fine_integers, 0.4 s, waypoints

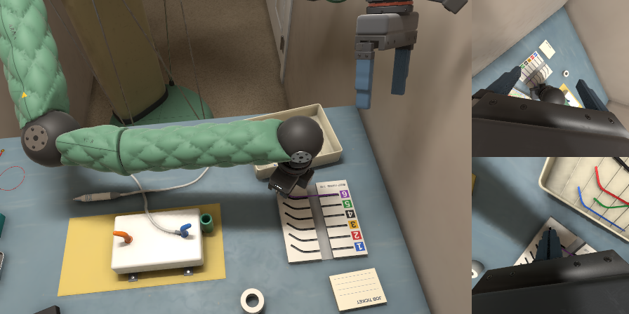R 869 -161 36, -3 -3 -100, -17 98 -2, 2. L 956 -68 359, 43 -40 -81, -9 -91 40, 110. Camera 1083 -515 812, -40 37 -84, 71 70 -3
86856,-16109,3634,2705,-31000,403,211,95560,-6755,35924,26432,15,6311,11000

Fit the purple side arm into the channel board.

86889,-16066,3297,2706,-31000,414,23,95584,-6755,35919,26497,27,6251,11000
